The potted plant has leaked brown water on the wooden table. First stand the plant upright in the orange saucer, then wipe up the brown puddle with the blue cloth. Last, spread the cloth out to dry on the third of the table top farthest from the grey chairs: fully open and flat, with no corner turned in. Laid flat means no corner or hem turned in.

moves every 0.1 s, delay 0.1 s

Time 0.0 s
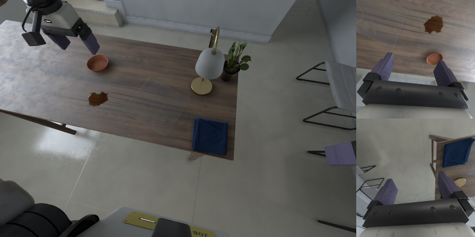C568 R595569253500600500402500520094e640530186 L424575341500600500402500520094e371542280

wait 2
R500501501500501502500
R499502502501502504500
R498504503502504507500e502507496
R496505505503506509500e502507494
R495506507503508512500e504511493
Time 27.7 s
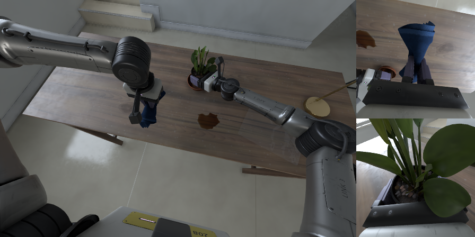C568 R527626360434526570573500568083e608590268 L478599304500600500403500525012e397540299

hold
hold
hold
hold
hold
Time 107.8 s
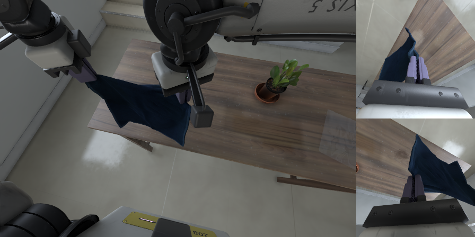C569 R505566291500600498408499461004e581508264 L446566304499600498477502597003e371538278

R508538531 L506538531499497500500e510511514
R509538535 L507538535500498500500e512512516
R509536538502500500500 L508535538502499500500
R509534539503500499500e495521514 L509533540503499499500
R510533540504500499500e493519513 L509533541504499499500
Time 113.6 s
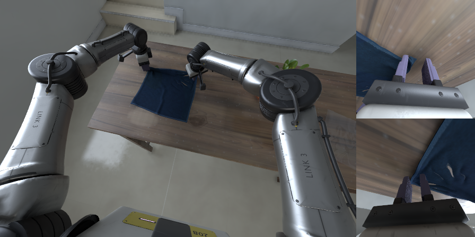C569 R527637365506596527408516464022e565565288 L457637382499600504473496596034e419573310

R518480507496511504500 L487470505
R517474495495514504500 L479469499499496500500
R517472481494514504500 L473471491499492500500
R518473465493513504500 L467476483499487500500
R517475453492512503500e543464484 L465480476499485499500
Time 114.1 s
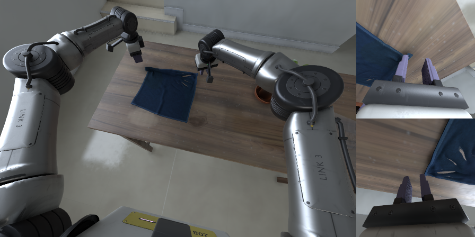C568 R536627365505598519402509480022e572560287 L449623382499600503468497595034e412565309

R516475447492511503500e542463481 L463481473499483499500
R516475447492511503500 L462481473498483499500
R516476449492511503500 L463482474498483499500e461487477
R515477452492510503500 L467483476498484499500
R512483462494507502500 L475487482499488500500
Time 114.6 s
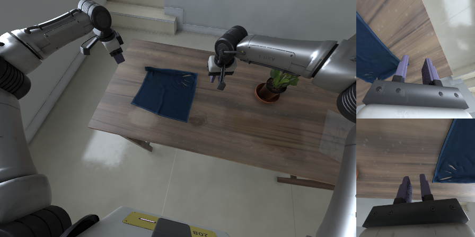C568 R545614340502600506400502500022e593543277 L430613369500600501442499582034e390559298

R508489475496505501500 L483492488499492500500
R504495488 L492496495
L497498499
R499500500499500500500
R499500500
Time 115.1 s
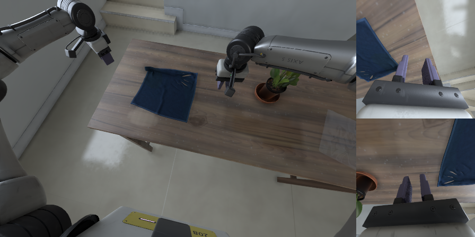C569 R548609329500600501400500507022e601538271 L423609364500600500432500574034e382557293

hold
hold
L502501501500501500500
L506503502500503500500
L513508504500508500500
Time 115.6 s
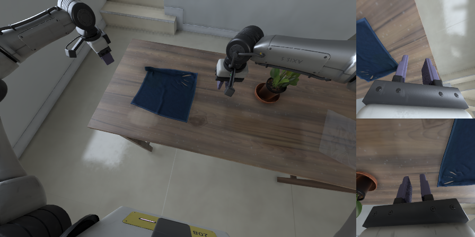C569 R548609329500600500400500507022e601538272 L423609364500600500433500574034e382557293

L521512507500513500500
R501500500 L529517511500518500500
L535520514500522500500
L538522514500524500500
L538522514500525500500e534509518
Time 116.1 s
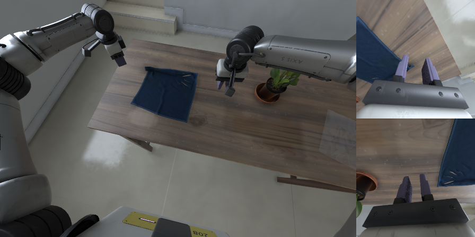C568 R548609329500600500400500507022e601538272 L436617369500600500457500590034e391560300

L535521513500526500500
L533521512501526500500
L529519511501525500500
L526518510500524500500
L520514508500519500500
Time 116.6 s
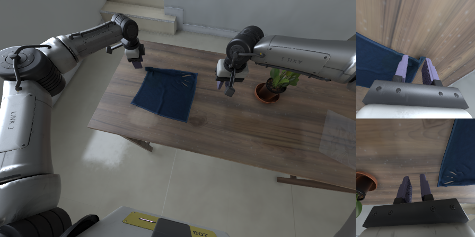C569 R548609329500600500400500507022e601538272 L453627375500600500501500600034e408566307

L514510505500513500500
L507504503501507500500
hold
L501500500
hold
hold
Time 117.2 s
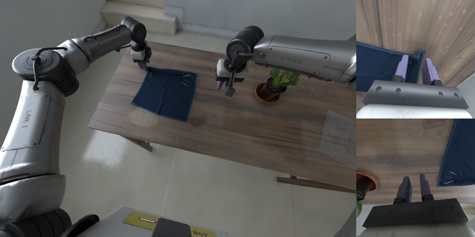C568 R548609329500600500400500507022e601538272 L458631377500600500518500598034e415569310

hold
L501506499500502500500
L502512498500503500500
L502516497500503500500
L502516498e503506501
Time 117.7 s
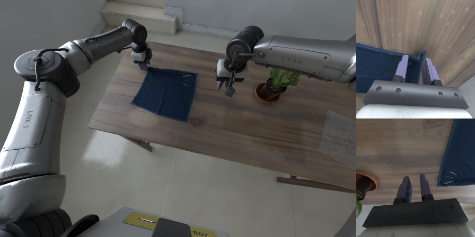C568 R548609329500600500400500507022e601538272 L459633377500600500520500598034e415571310

L501516500e504506501
L500516500e504506501
L499511500
L499506500500500500510
hold
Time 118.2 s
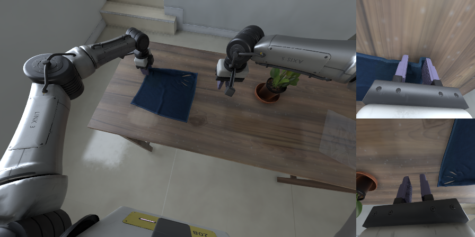C569 R548609329500600500400500507022e601538272 L459641376500600500521500598034e417574310

hold
hold
hold
hold
hold
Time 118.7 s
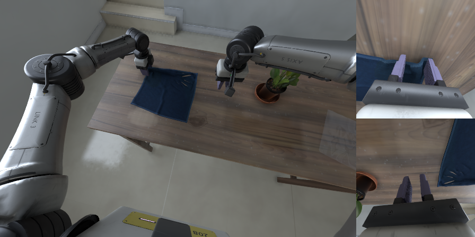C568 R548609329500600500400500507022e601538271 L459641377500600501521499598044e417574310

hold
hold
hold
hold
hold
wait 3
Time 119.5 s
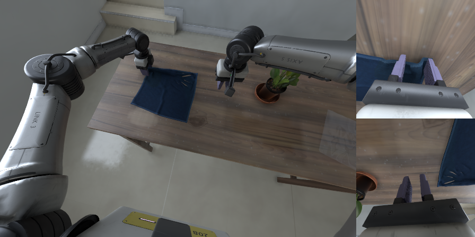C568 R548609329500600500400500507022e601538271 L459641377500600501521499598044e417574310

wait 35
L500503499499500500509
L500503501
L501503502500500500519
L501503504
L501503505500500500527
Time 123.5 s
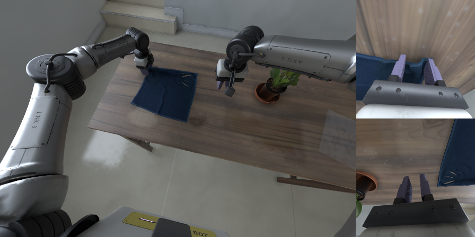C568 R548609329500600500400500507022e601538272 L459641377500600500521500598046e418574310

L501503505
L501503505500500501519
L501503505
L501503505500500500505
L501503505
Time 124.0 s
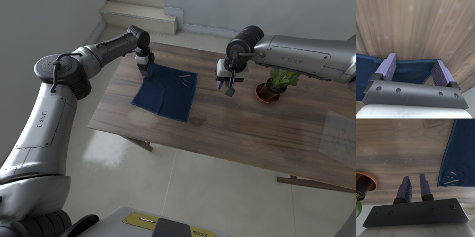C568 R548609329500600500400500507022e601538272 L460641380500600500521500598083e422575311

L501503505
L501502504
hold
L500503501
hold
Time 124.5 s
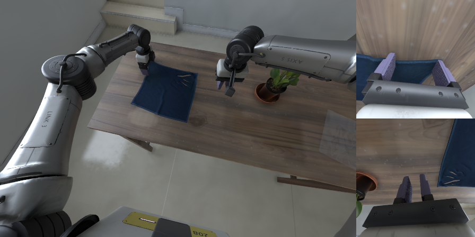C568 R548609329500600500400500507022e601538272 L461641382501600500521500598086e425576311

hold
L500501500
L499496500
L499489500
L498480499
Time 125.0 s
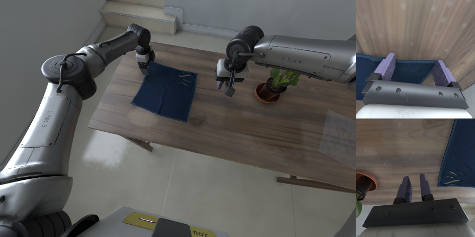C569 R548609329500600500400500507022e601538272 L460640383500600500521500598086e425576311

L495474497
L489471492
Re500500500 L484472488e472479495
L485478489
L489485492
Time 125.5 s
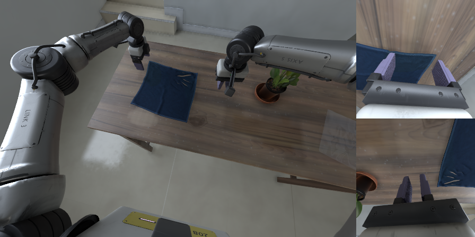C569 R548609329500600500400500507022e601538272 L456627379500600501521499598086e416568310

L495493496
hold
hold
hold
hold
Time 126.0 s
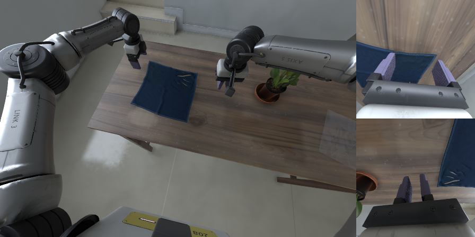C568 R548609329500600500400500507022e601538272 L454624378500600500521500598086e411565309

L496496497500497500500
L490491493500494500500
L480481486500488500500
L473474480500483500500
L467469474500479500500
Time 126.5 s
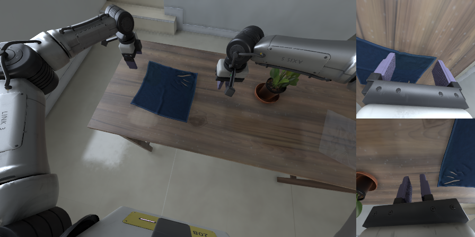C568 R548609329500600500400500507022e601538272 L449619374500600501509499600086e406563307

L463470470499477500500
L462472466499477500500e455484472
L462475462499478500500e455486468
L463478461500480500500
L465481463499481500500
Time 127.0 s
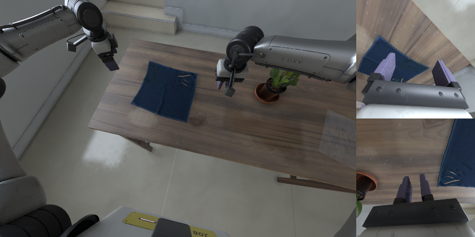C568 R548609329500600500400500507022e601538272 L430605357500600500471500596086e383555294

L474485472499485500500
L483490482499490500500
L492495491
hold
L500500500500500500500
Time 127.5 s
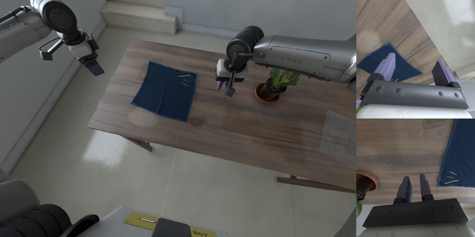C568 R548609329500600500400500507022e601538272 L420599346500600500454500589086e370554282

hold
hold
hold
hold
hold
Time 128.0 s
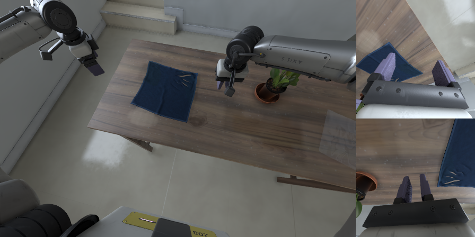C569 R548609329500600500400500507022e601538272 L420599347500600500453500589086e370554282

hold
hold
hold
hold
hold
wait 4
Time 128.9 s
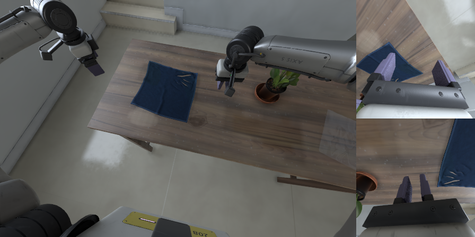C568 R548609329500600500400500507022e601538272 L420599347500600500454500589086e370554282

hold
hold
hold
hold
hold
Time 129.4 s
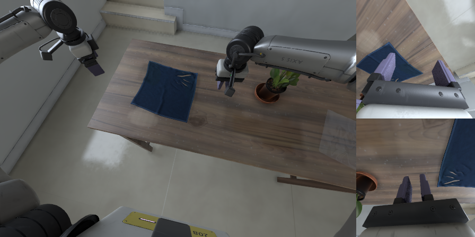C568 R548609329500600500400500507022e601538272 L420599347500600500454500589086e370554282

done
